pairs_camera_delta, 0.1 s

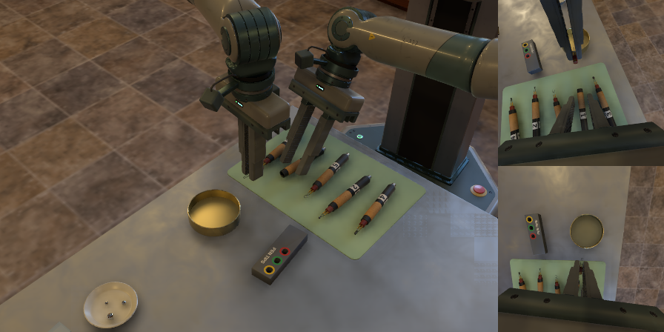R 6 5 980, 1 73 69, -63 -53 57, 9. L 85 -7 1057, -35 85 39, -64 -53 56, 32. Camera 745, -1 -72 -69

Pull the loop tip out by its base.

R: position x=-28 y=+10 z=-19 rotation rx=-0.1 ry=-0.1 rz=+0.1 grip=-8 | L: position x=+0 y=-5 z=-6 rotation rx=+0.0 ry=+0.0 rz=+0.1
